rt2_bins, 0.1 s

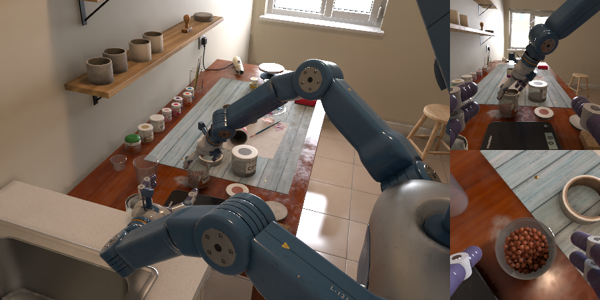R 682 -493 98, 43 -30 -85, -57 -82 1, 93, tips 0 -55 146, 12 56 148, -12 56 148. L 631 -168 230, 0 -100 0, -100 0 0, 98, tips 0 58 146, 12 -57 146, -12 -57 147. Camera 293 522 832, 24 -81 -53, -95 -32 5

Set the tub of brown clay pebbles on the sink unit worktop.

0 129 127 121 128 128 128 86 128 135 128 128 123 128 128 122 128 128 128 128 128 128 128 58 128 128 128 128 128 128 128 128 128
